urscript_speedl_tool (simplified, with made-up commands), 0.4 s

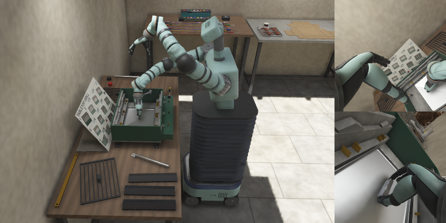R -167 1100 1446, -1 100 0, -3 0 -100, 30, tips 13 11 104, 13 68 105, 5 38 52. L -144 667 1437, 0 100 0, 100 0 -2, 81, tips 13 10 103, 18 -89 104, 3 -90 105. Base. Camera 1176, 1 59 81, 100 -1 0

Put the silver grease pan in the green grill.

right: speedl(in_tool([0.000, 0.001, 0.039, 0.00, 0.00, 0.00]), a=5)
right: rq_move(210)
right: set_thumb([0.000, 0.000, 0.000])
right: set_index([0.000, 0.000, 0.000])
right: set_middle([0.000, 0.000, 0.000])
left: speedl(in_tool([0.000, 0.000, 0.000, 0.00, 0.00, 0.00]), a=5)
left: rq_move(0)
left: set_thumb([0.000, 0.000, 0.000])
left: set_index([0.000, 0.000, 0.000])
left: set_middle([0.000, 0.000, 0.000])
set_base([0.000, 0.000, 0.000])
